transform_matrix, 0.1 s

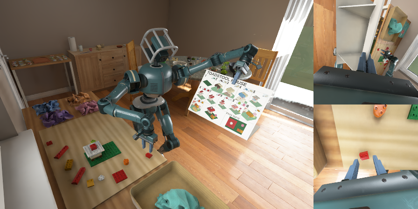R 504 -280 78, -1 -1 -100, -89 -46 1, 42. L 542 279 430, 13 -48 -87, 24 -83 50, 3. Base. Camera 1205 -594 828, -77 40 -50, 44 90 3
right matrix: 0.465 -0.885 -0.011 0.504 -0.885 -0.465 -0.007 -0.280 0.001 0.013 -1.000 0.078; gripper: 0.042
left matrix: 0.963 0.236 0.133 0.542 0.271 -0.834 -0.481 0.279 -0.003 0.499 -0.867 0.430; gripper: 0.003
base: 0.000 0.000 0.000

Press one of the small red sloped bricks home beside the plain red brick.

right matrix: 0.470 -0.883 -0.006 0.508 -0.883 -0.470 0.001 -0.271 -0.004 0.005 -1.000 0.068
left matrix: 0.963 0.235 0.134 0.541 0.271 -0.831 -0.485 0.279 -0.002 0.503 -0.864 0.431; gripper: 0.000
